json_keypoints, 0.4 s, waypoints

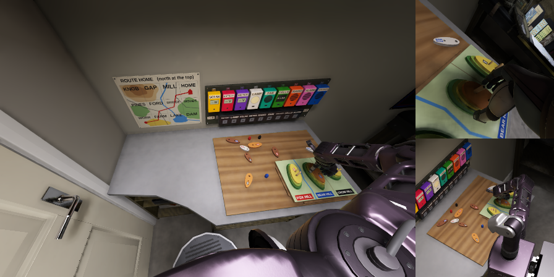R 272 -622 72, 3 6 -100, -22 -97 -7, 52, tips 6 7 104, 18 72 105, 3 72 105, -11 72 102, -23 73 92. Base. Head -17 50. Camera 124 -27 685, 62 -19 -77, -29 -96 0
{"arm": {"points": [268.0, -629.1, 191.9, 280.1, -586.7, 74.6, 263.9, -656.8, 69.7], "thumb": [6.0, 7.1, 103.9], "index": [17.7, 71.7, 105.2], "middle": [3.4, 71.9, 105.0], "ring": [-10.7, 71.6, 102.4], "little": [-23.2, 72.7, 91.7]}, "base": [0.0, 0.0, 0.000], "head": [-0.297, 0.871]}

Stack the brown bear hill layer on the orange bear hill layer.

{"arm": {"points": [268.9, -627.7, 231.6, 280.7, -587.0, 114.2, 265.3, -653.7, 109.5], "thumb": [12.6, 7.3, 104.1], "index": [17.7, 70.6, 105.2], "middle": [3.4, 71.9, 106.0], "ring": [-10.7, 70.6, 102.4]}, "base": [0.0, -0.1, 0.000]}
